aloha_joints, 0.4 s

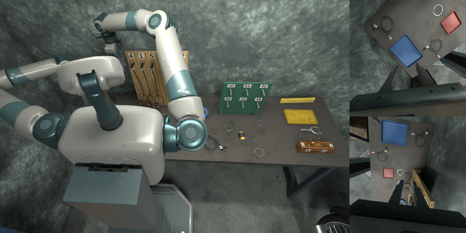R joints 117 -12 -114 65 124 -81 -22, 611 155 409, 2 -9 -100, 100 -1 2, 30. L joints 100 70 -106 122 91 -87 20, 465 403 273, -8 4 -100, -52 -85 0, 56. Torso joints 840. Base. Camera -282 -230 1131, 60 7 -80, 6 -100 -5
[1.745, 1.217, -1.847, 2.129, 1.592, -1.523, 0.355, 0.44, 2.034, -0.208, -1.996, 1.137, 2.162, -1.411, -0.384, 0.23, 0.840, 0.000, 0.000, 0.000]

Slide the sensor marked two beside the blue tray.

[1.699, 1.046, -1.925, 1.894, 1.478, -1.490, -0.373, 0.44, 2.155, -0.029, -2.040, 1.573, 2.195, -1.239, -0.043, 0.24, 0.838, 0.000, 0.000, 0.000]
